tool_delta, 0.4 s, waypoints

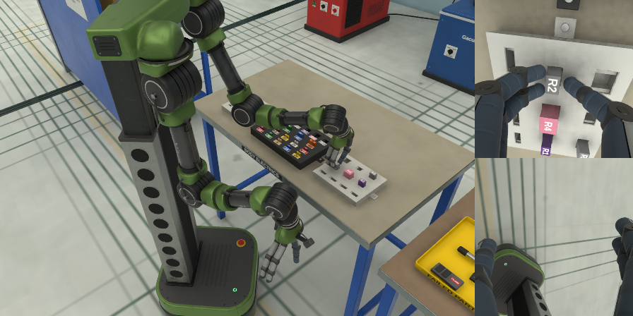R 60 1004 649, -19 89 -42, -64 -43 -63, 126, tips 0 -75 146, 12 74 147, -12 74 147. L 305 1033 1110, -8 99 -6, 79 10 60, 19, tips 0 19 145, 12 -17 146, -12 -17 147. Base. Camera 1080, -5 66 75, 100 7 0

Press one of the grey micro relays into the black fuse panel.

R500500500500500500500i500500500m500500500 L500500500500500500481t500496500i500506500m500506500 B500500500
